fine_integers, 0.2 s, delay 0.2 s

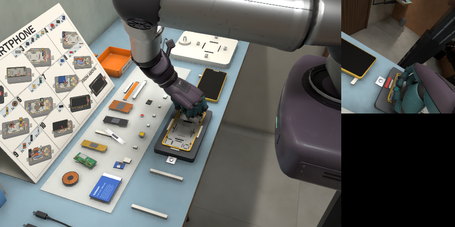R 384 -164 16, 0 -12 -99, -100 2 0, 4, tips 17 33 106, 18 60 108, 7 44 68, -10 41 60, -22 40 55. Camera 189 556 674, 25 -71 -66, -94 -34 1
38424,-16386,1553,21359,-21783,1276,419,1744,3267,10599,1847,6015,10781,669,4358,6791,-986,4130,5994,-2185,4034,5457

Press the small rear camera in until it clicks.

39881,-16376,2212,21594,-22093,1895,424,1750,3290,10607,1848,6036,10780,669,4375,7332,-986,4136,6384,-2187,4032,5727
